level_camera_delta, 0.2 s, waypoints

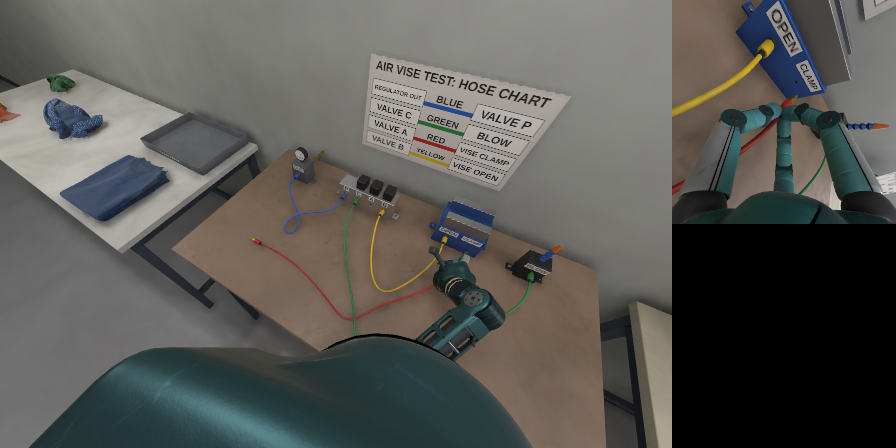R 372 646 342, 55 48 68, 82 -45 -36, 4, tips 0 -13 153, 6 3 150, -10 6 152. Base. Camera 711, 0 80 60, 100 0 0

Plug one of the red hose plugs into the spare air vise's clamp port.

R513505508497488503496t500504499i500499500m505497497 B500500500
